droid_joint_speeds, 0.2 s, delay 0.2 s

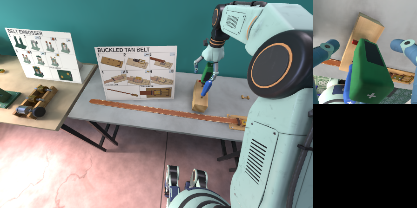R joints -5 29 66 -6 77 107, 561 26 174, -4 -9 -100, -19 -98 9, 91, tips 0 -53 147, 46 27 147, -47 27 147. Torso joints 171. Base. Head 9 57. Camera 48 220 607, 53 8 -84, 15 -99 0

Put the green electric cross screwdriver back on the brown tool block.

[0.00, 0.00, -0.45, 0.00, 0.45, -0.04, 0.36, 0.000, 0.000, 0.000, 0.000, 0.000, 0.000, 0.000, 0.000, 0.000, 0.000, 0.000, 0.000, 0.00, 0.00, 0.00]
